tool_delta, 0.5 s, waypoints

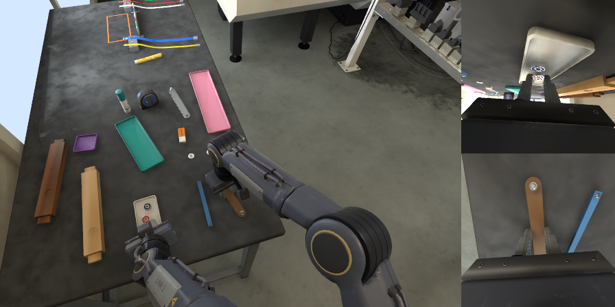R -8 701 338, 0 100 0, -84 0 -54, 24. L -221 690 225, -37 70 62, -86 0 -51, 21. Base. Camera 714, 0 83 56, 100 0 0

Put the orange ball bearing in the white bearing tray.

R500500500500500500476 L503500503500500500515
